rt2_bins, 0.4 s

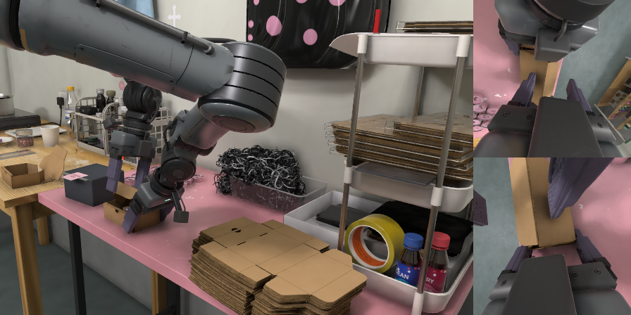R 429 -47 19, 0 58 -82, 100 -1 0, 84. L 410 -6 97, -26 0 -97, -97 1 26, 64. Base. Camera -92 -762 415, 74 62 -27, 65 -76 3

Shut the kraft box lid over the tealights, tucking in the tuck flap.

0 128 128 128 128 128 128 28 127 128 127 128 128 128 174 128 128 128
